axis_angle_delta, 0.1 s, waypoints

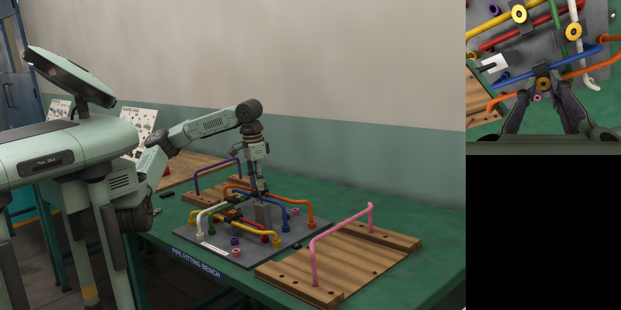R 646 -82 134, 0 0 -100, 36 93 0, 24. Base. Camera -290 -1213 652, 58 77 -27, 77 -62 -13

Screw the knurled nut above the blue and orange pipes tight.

position: 0.1 0.2 0.0; rotation: 0.00 0.00 1.00 14.3; gripper: 3.4
base: 0.0 0.0 0.0
